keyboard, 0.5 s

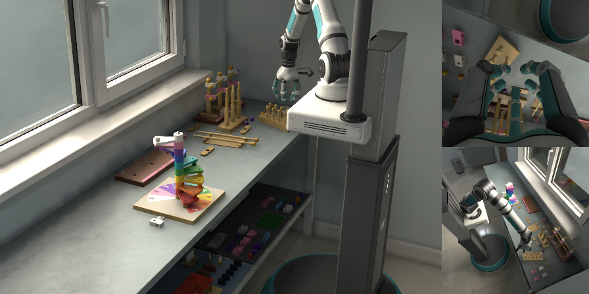R 295 974 2687, 0 100 -1, -88 -1 -48, 39, tips 0 -27 146, 26 -8 147, 16 22 146, -16 22 146, -26 -8 146. Base. Camera 1865, 0 41 91, 100 0 0

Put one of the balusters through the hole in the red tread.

> d32 f42 w36 e5 x1
